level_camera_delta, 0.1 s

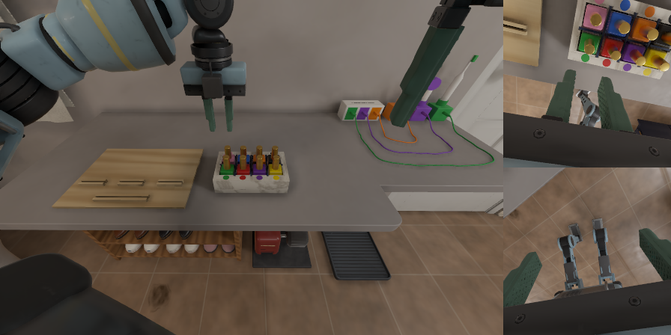R 195 77 142, 0 100 0, 93 0 -36, 110. L -67 208 372, -1 100 1, 100 1 0, 27. Base. Camera 405, 0 67 74, 100 0 0

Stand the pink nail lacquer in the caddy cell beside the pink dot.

R500500500 L500499485499500500500 B500500500
